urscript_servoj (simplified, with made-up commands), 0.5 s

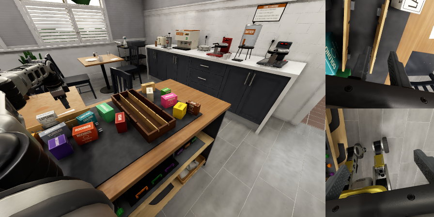R joints 118 55 -88 130 -61 98 -102, 291 -179 266, 0 0 -100, 0 -100 0, 110. L joints 90 89 -93 35 91 -81 112, 239 790 118, 5 13 -99, 25 96 14, 30. Torso joints 441. Base. Head 35 35. Camera 112 51 470, 66 47 -58, 58 -81 0
right: servoj([2.0644, 0.9535, -1.5345, 2.2749, -1.0645, 1.7101, -1.7775])
right: rq_move(0)
left: servoj([1.5734, 1.5568, -1.6298, 0.6186, 1.5825, -1.4051, 1.9544])
left: rq_move(185)
set_torso([0.441])
set_base([0.000, 0.000, 0.0000])
set_head([0.6181, 0.6191])

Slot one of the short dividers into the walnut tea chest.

left: servoj([1.4353, 1.5190, -1.7123, 0.5951, 1.7601, -1.2769, 1.9581])
set_base([0.000, 0.000, -0.0003])
